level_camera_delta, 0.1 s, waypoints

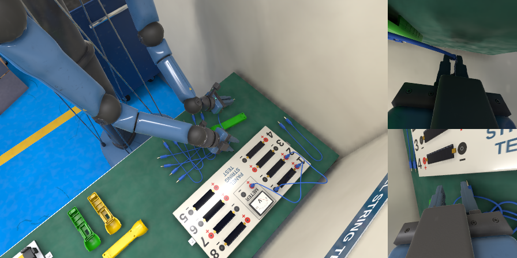R 159 950 388, 70 70 13, -50 61 -61, 34. L 160 964 615, 75 51 41, -49 1 87, 12. Base. Camera 1011, -1 90 44, 100 1 0

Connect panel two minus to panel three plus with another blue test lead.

R501500500463469498500 L499496502500500500488 B500500500
